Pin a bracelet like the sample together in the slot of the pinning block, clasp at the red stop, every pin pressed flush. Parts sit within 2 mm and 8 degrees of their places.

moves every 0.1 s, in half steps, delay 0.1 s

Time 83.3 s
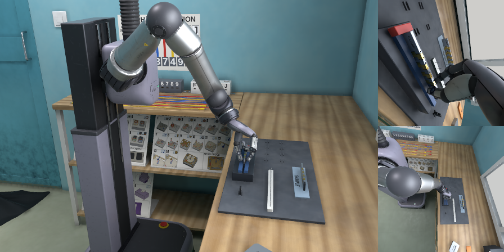C521 R538616487490591459597500476003t517528605i518550605m506537563r492534556e483515483

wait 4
R499486502
R499472497498500499500
R494462480
R489458457
R480468427
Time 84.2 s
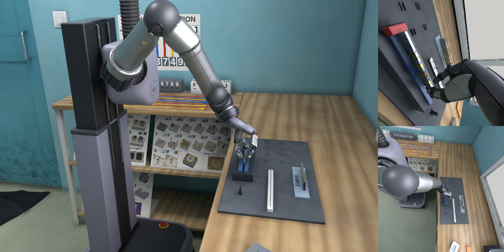C521 R537612485490591459597500476003t517528605i518550605m506537563r492534556e478512482

R476480403
R474492394
R475502396
R478516409
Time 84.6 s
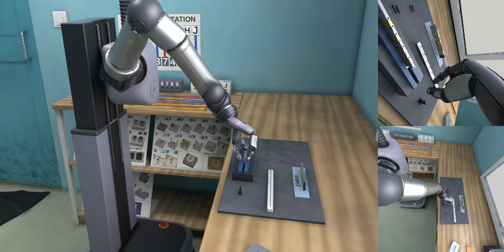C521 R534609470490591459597500477003t517528605i518550605m506537563r492534556e468512476

R482528424
R487542446
R491550467
R496550485
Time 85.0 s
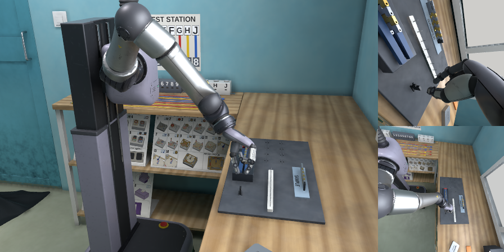C521 R531614458490591459597500477003t517528605i518550605m506537563r492534556e465517470

R498544495
R500534500
R499524502
R499514502
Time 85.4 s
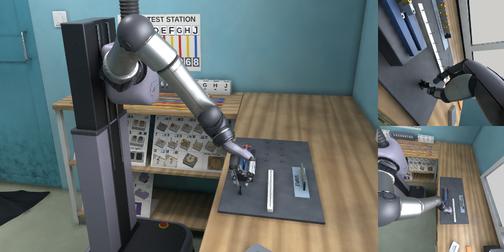C521 R531621457490591459597500476003t517528605i518550605m506537563r492534556e467522467

hold
hold
hold
R498496504
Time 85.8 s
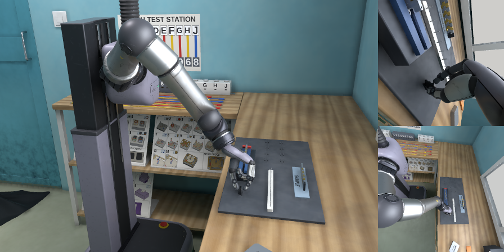C521 R531622457490591459597500476003t517528605i518550605m506537563r492534556e467523467

hold
hold
R501500503
hold
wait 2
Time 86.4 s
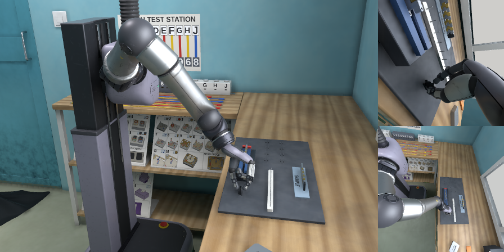C521 R531622457490591459597500476003t517528605i518550605m506537563r492534556e467523467

hold
Rt500505500i500497500
hold
Ri500497500
Ri500497500
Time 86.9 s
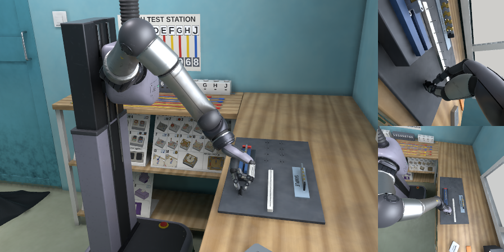C521 R531622457490591459597500476000t517532605i518548606m506537563r492534556e467523467

hold
Rt501500499
Rt500498500i499496499
Ri499495498
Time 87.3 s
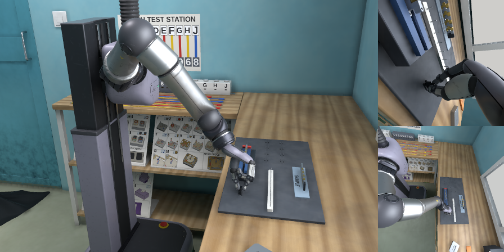C521 R531622457490591459597500476000t518530605i518546606m506537563r492534556e467523467

Rt501500499
Rt501503499i500498499
Rt501506498i501500500
hold
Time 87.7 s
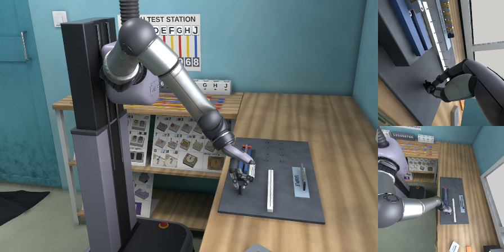C521 R531622457490591459597500476000t518530605i517544605m506537563r492534556e467523467

hold
R499486502
R499470502
R499446506
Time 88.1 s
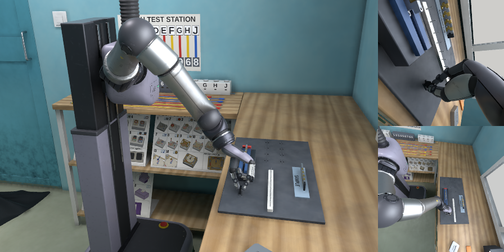C521 R531621457490591459597500476000t518531604i518546605m506537563r492534556e466522467

R502428514
R510424542
R516432571
R521454593
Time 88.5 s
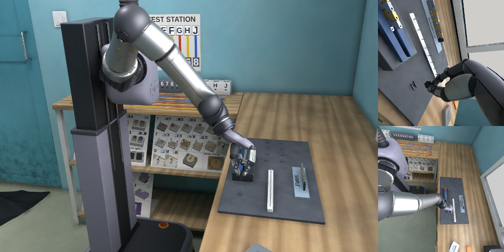C521 R532610462491591459597499477000t518531604i518546605m506537563r492534556e465514473

R522476600
R519494594
R516502580
R512510560
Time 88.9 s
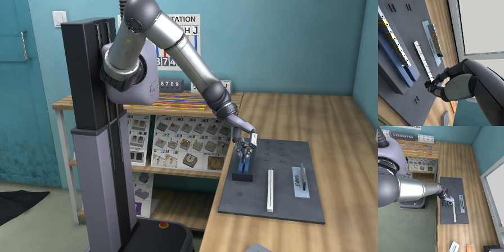C521 R535607477490590458597500476000t518531604i518546605m506537563r492534556e471510479

R508512541
hold
hold
hold
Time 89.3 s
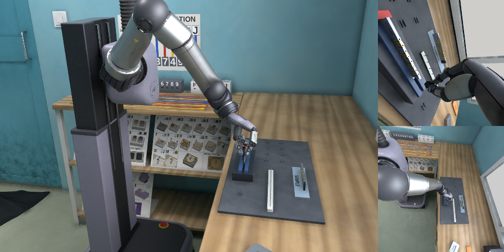C521 R536609482490590459597500476000t518531604i518546605m506537563r492534556e475511481

R501500503
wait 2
R499506502497496497500
R498514504493494490500
R498524504492490488500
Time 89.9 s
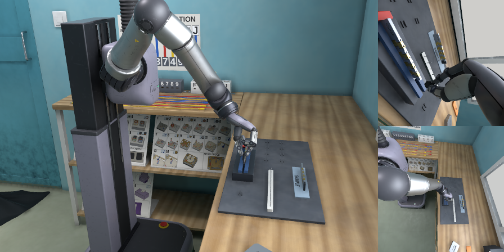C521 R536610482491590458597499477000t518531604i518546605m506537563r492534556e476512480

R498526505491490485500
R498524505
R498520504
R500514504499498497500
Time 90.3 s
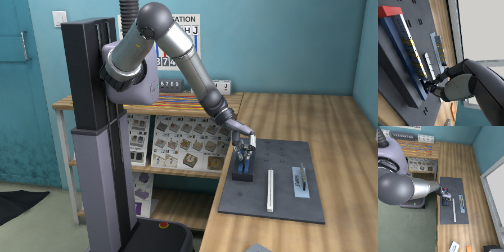C521 R536614482499589454598491482000t518531604i518546605m506537563r492534556e478516478

hold
R500504504
R501502507
hold
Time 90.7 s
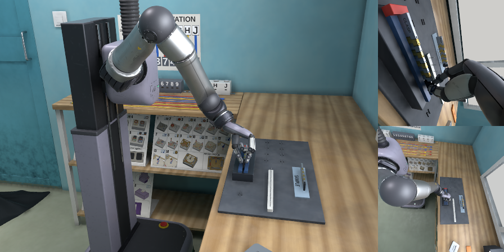C521 R536615482500589454598491483000t518531604i518546605m506537563r492534556e479517478

R501500507
R499500506
R499500506
R499500506
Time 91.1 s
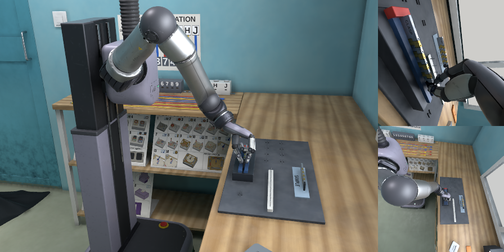C521 R537616483500589454598491483000t518531604i518546605m506537563r492534556e479518478

R501500507
R501500507
R501498507
hold
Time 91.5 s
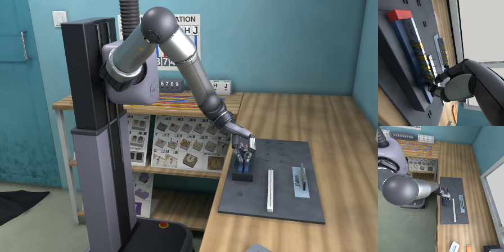C521 R537616484500589454598491483000t518531604i518546605m506537563r492534556e480518478

R500498504
hold
hold
hold
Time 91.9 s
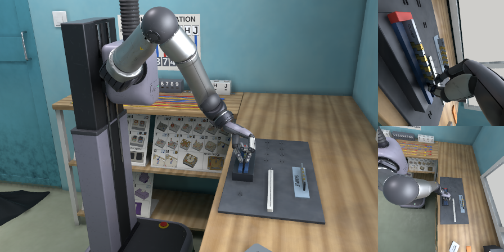C521 R537616484500589454598491483000t518531604i518546605m506537563r492534556e480518478

hold
R500500504
Re504496506
hold
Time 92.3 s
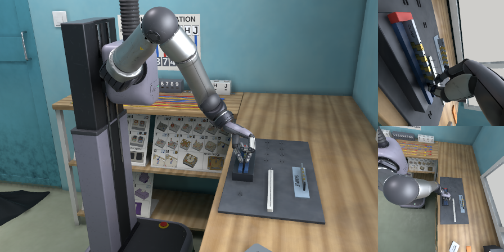C521 R537616484500589454598491483000t518531604i518546605m506537563r492534556e480518479

R501498503
hold
hold
Rt503496500i500503500
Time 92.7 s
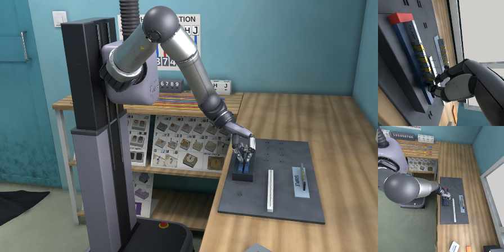C521 R537616485500589454598491483000t518531604i518546605m506537563r492534556e481517479

Rt505494499
Rt505495499
Rt500498500i500503500
Rt496501501i500501500
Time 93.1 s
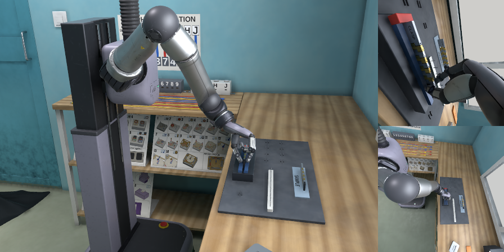C521 R537616485500589454598491483003t522527604i518549605m506537563r492534556e481517479

Rt493504501
Rt497502501
hold
Rt501499500
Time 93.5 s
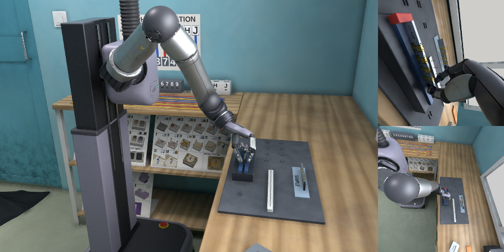C521 R537616485500589454598491483002t517528605i518550605m506537563r492534556e481517479

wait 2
R501482503
R510466502502502501500
R537458501503504503500
R567462498503504503500
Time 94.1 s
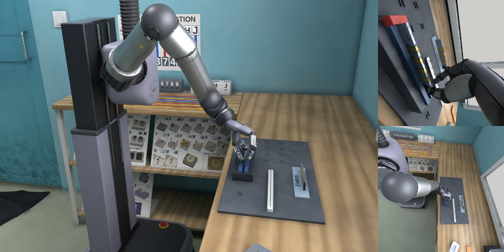C521 R539612484499589455598491482002t518528605i518550605m506537563r492534556e479515481

R591480498503504503500
R597502498504504502500
R580528497504504502500
R557548500502504501500
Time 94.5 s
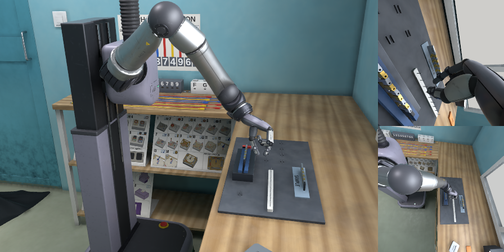C521 R553611484496590456598494479002t518528605i518550605m506537563r492534556e486516486

R531554499502504501500
R515552500502504501500
R504542502
R499532502
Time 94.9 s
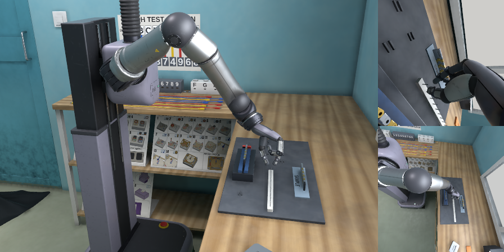C521 R557620483495590457597495477002t518528605i518550605m506537563r492534556e493523487

R499518502
hold
hold
hold
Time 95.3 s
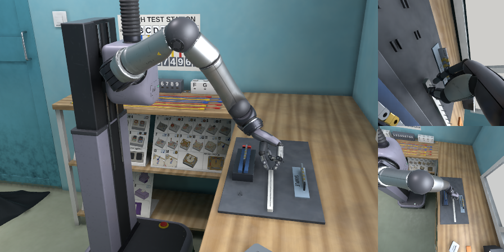C521 R557622483495590457597495477002t518528605i518550605m506537563r492534556e494525486

hold
Rt500506500i499497500
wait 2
Ri500499500
hold
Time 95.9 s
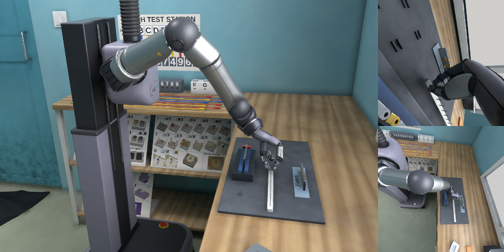C521 R557623483495590457597495477000t518533605i517547605m506537563r492534556e494525486

hold
hold
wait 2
R499486502
R500470504
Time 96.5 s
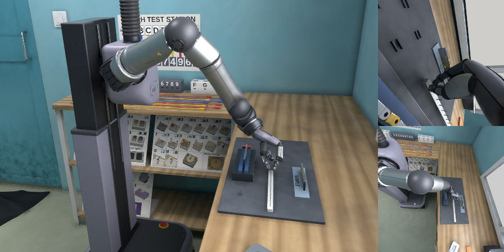C521 R557622483495590457597495476000t518533605i517547606m506537563r492534556e493525486

R496446509
R491428516
R474426537
R459434556
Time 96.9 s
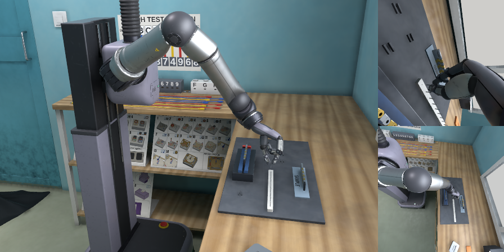C521 R556614485495590458597495476000t518533605i517547606m506537563r492534556e489518488

R448454571
R445474576
R448490571
R453498564
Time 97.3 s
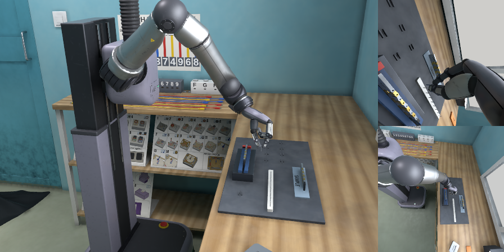C521 R549607495495590457597494477000t518533605i517547606m506537563r492534556e486511492

R460502554
R468506545
R480512530
R488514517
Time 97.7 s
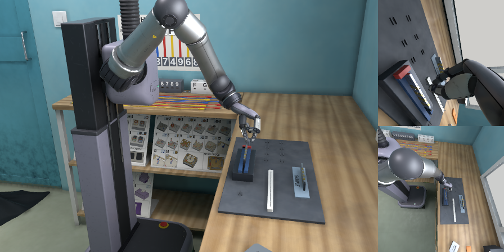C521 R542608504495590457597494477000t518533605i517547606m506537563r492534556e488510495

hold
R498506504
hold
hold
